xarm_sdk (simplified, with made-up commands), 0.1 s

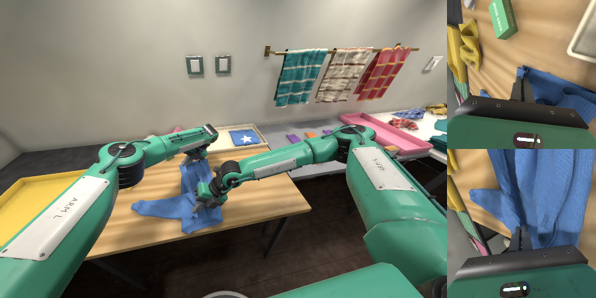R 452 20 809, -4 64 -77, 4 -77 -64, 3. L 713 61 807, -3 64 -77, 5 -77 -64, 4. Base. Head -12 38. Camera 140 -19 1340, 76 -16 -62, -21 -98 0
right.set_servo_cartesian([452.0, 19.8, 808.6, -140.2, 0.3, 3.3])
right.set_gripper_position(24)
left.set_servo_cartesian([713.3, 60.5, 806.6, -140.3, -0.4, 3.6])
left.set_gripper_position(27)
base.move(0.0, 0.0, 0.0)
head.move(-11.9, 38.4)

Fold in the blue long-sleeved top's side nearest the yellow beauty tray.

right.set_servo_cartesian([451.6, 21.3, 807.9, -140.1, 0.4, 3.3])
right.set_gripper_position(6)
left.set_servo_cartesian([713.1, 61.8, 806.5, -140.3, -0.4, 3.6])
left.set_gripper_position(26)
